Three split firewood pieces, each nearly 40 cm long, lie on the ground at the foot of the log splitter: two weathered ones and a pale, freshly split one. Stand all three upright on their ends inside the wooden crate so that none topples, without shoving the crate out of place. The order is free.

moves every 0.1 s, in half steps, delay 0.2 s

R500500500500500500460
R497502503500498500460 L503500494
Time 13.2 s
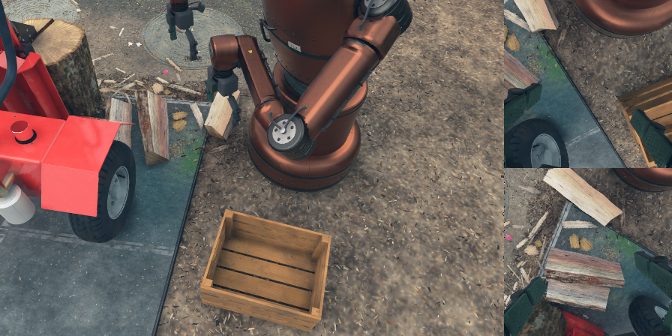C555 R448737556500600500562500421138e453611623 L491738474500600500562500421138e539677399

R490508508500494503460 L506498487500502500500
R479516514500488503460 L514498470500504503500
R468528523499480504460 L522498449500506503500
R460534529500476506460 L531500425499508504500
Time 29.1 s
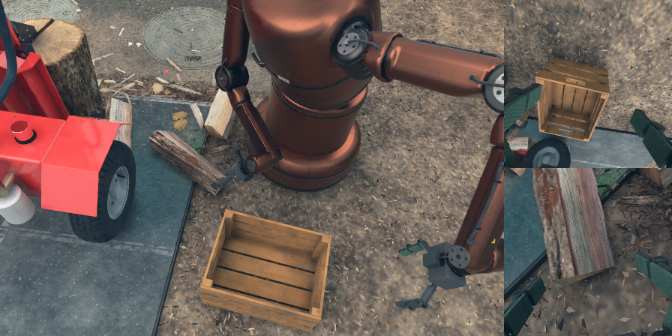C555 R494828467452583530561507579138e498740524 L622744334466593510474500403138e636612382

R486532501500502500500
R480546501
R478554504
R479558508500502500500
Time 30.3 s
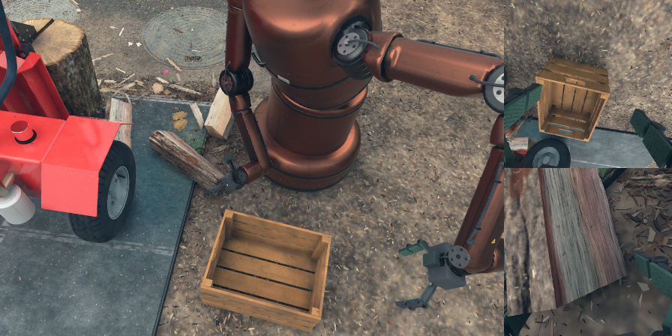C555 R487848470452582531563507578138e502738517 L622744334466593509474500403138e636612382

hold
hold
hold
R500500500499500499460
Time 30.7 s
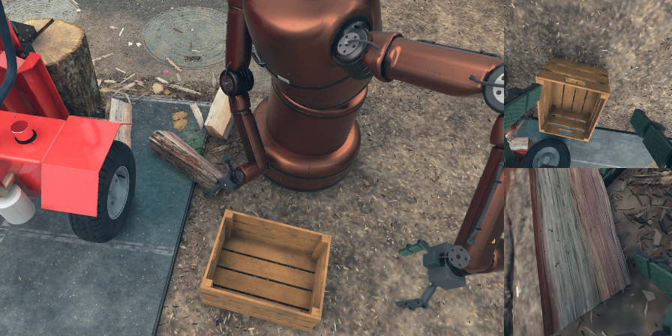C555 R485851472453582531563507578138e502738516 L622744334466593510474500403138e636612382

R500500500499500499460
R500500500500500500460
R500500500500500500460
R496502499499500501460
R493504496497500503460
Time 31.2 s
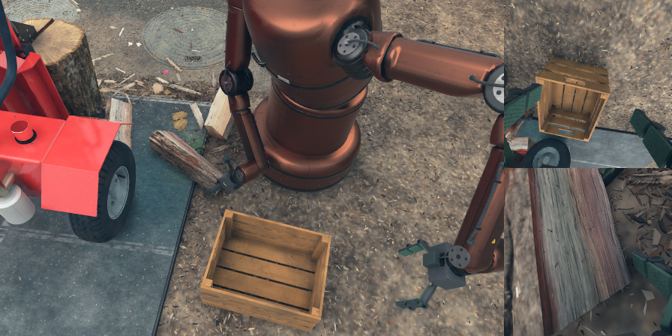C555 R485851472453583531563506578132e502738517 L622744334466593510474500403138e636612382

R490506496496500504460
R490508499495500506460
R493510505493500505460
R493510505493500505490
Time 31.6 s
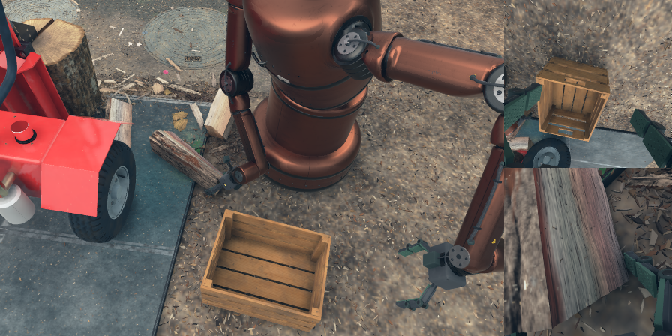C555 R486850471454583533563504578113e502738515 L622744334466593509474500403138e636612382

R493510505493500505490
R493510505493500505490
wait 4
R493506505494500503500
R496498504493500502500
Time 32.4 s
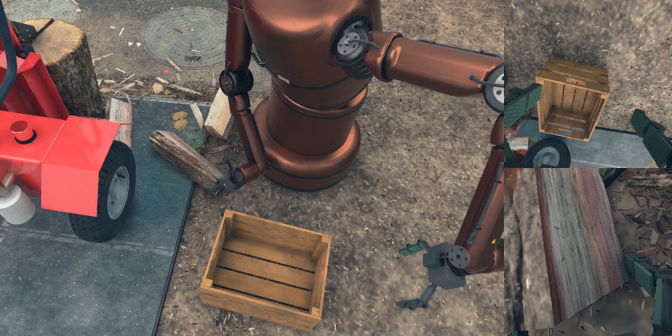C555 R486850471454583532563504578112e502738516 L622744334466593510474500403138e636612382

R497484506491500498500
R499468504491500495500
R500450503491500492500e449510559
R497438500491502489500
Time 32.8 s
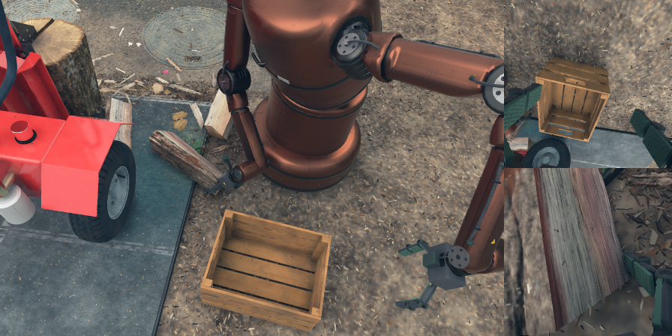C555 R486849472457585530562504578112e500739519 L622744334466593510474500403138e636612382

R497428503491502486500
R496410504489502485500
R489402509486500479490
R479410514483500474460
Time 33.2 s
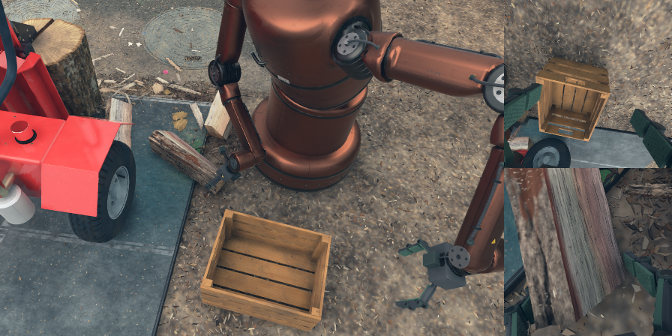C555 R486838472464590525563504578113e490740530 L622743334466593510474500403138e636612382

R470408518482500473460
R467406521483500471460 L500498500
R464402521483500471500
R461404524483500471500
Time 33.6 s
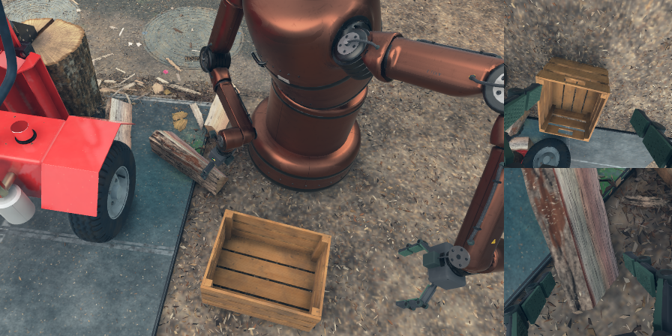C555 R482821474479597515563502578113e480739547 L622744334466593510474500403138e636612382

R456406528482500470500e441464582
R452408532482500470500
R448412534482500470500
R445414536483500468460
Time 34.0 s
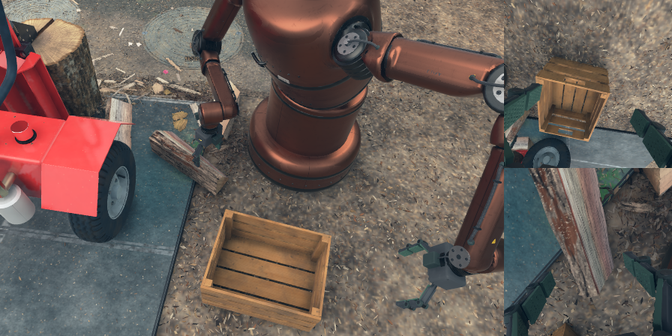C555 R475804479497600503563500577111e470734563 L622744334466593510474500403138e636612382

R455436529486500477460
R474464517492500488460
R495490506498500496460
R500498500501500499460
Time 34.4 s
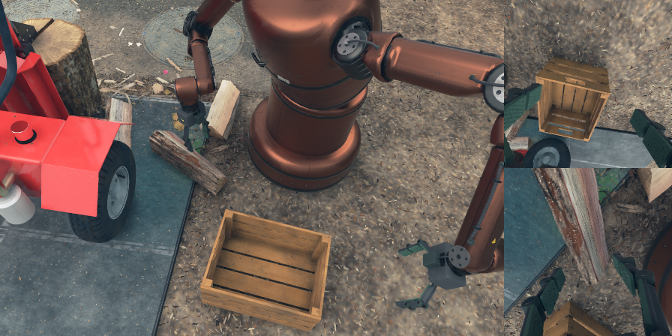C555 R466790484513599493563497578078e461726577 L622743334466593509474500403138e636612382

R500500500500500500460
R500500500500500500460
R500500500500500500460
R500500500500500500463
